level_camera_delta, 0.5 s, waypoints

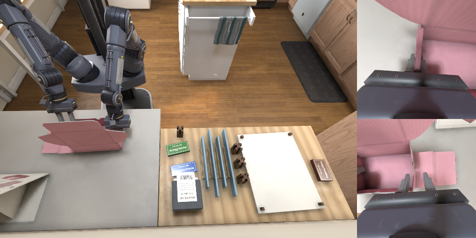R -511 742 410, 6 85 -52, -100 1 -10, 35. L -273 814 378, 3 91 -42, -100 0 -8, 9. Base. Camera 839, 1 86 51, 100 -2 0

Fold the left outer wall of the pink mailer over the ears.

R385498485510500482472 L485500509499500505491 B500500500
